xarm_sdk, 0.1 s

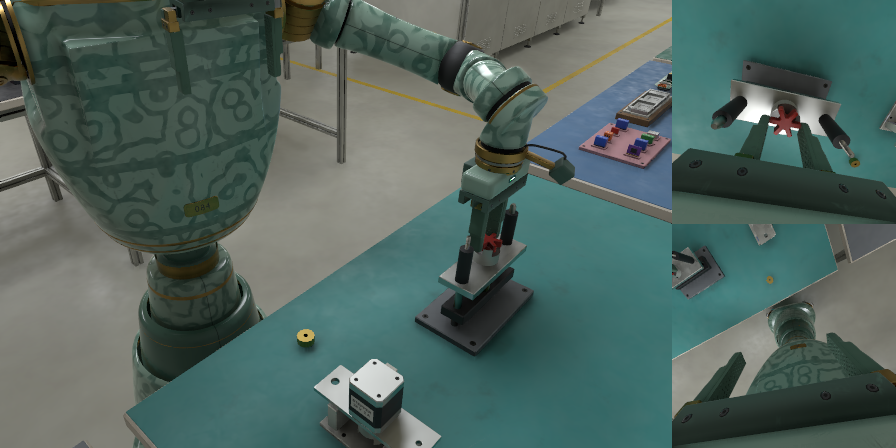R 284 22 391, 0 0 -100, 0 -100 0, 110. L 473 323 143, 0 -1 -100, 24 -97 1, 39. Base. Camera 913 -229 608, -70 45 -55, 54 84 0
right.set_servo_cartesian([284.0, 22.5, 391.1, 180.0, 0.0, 0.0])
right.set_gripper_position(850)
left.set_servo_cartesian([473.1, 323.5, 142.6, 179.4, -0.1, 13.8])
left.set_gripper_position(303)
base.move(0.0, 0.0, 0.0)

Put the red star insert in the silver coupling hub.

right.set_servo_cartesian([283.9, 22.6, 391.1, 180.0, 0.0, 0.0])
left.set_servo_cartesian([473.2, 324.0, 134.7, 179.5, -0.2, 13.8])
left.set_gripper_position(280)
base.move(0.2, 0.1, 0.0)
